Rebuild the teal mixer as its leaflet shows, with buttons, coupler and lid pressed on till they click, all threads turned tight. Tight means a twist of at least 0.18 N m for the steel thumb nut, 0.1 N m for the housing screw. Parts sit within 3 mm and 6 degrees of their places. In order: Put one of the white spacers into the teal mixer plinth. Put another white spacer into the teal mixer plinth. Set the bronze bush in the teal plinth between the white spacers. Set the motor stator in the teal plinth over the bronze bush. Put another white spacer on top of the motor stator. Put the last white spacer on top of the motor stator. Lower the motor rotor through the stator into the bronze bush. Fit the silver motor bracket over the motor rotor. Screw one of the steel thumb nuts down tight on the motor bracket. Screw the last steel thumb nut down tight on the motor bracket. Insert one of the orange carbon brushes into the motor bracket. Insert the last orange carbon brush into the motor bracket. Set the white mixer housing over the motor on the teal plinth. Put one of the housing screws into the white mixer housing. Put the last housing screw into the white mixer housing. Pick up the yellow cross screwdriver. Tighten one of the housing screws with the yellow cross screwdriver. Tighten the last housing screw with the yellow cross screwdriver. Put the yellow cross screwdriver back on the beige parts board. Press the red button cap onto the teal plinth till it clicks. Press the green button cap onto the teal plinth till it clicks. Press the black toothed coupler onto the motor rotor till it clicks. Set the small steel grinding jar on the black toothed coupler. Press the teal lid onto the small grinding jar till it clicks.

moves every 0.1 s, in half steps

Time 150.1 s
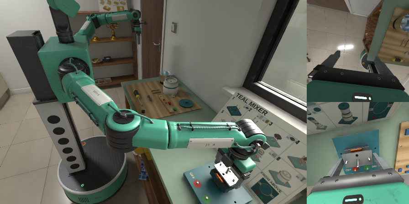C535 R577640328500600500536500407094e484579324 L469587606500600499534499406110e377547612

R497462501
R496440504
R492424512500500500496
R482430531500496500500
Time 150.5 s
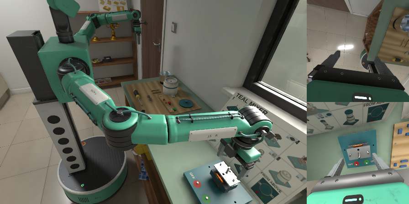C535 R576627330500600499536500407090e483577324 L469587606500600499534499406110e377547612

R470450561500492500496
R460476581500488500500
R454500589500488500496e484500488
R454512593500488500500e488496492
